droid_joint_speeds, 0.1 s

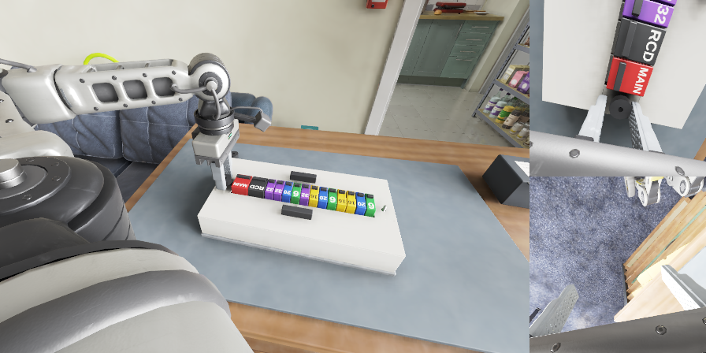R joints 10 121 17 112 -51 101 -152, 298 -359 300, 0 0 -100, 0 100 0, 110. L joints 83 100 -81 126 -88 90 -28, 283 409 86, 0 -1 -100, -81 -58 0, 30. Torso joints 380. Base. Head 49 40. Camera 96 63 413, 51 58 -64, 75 -66 0

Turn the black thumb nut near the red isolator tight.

[0.03, -0.02, -0.02, 0.00, -0.01, 0.01, 0.00, 0.00, -0.02, 0.01, 0.03, 0.19, 0.01, 0.00, 0.18, 0.73, 0.000, 0.000, 0.000, 0.00, 0.00, 0.00]
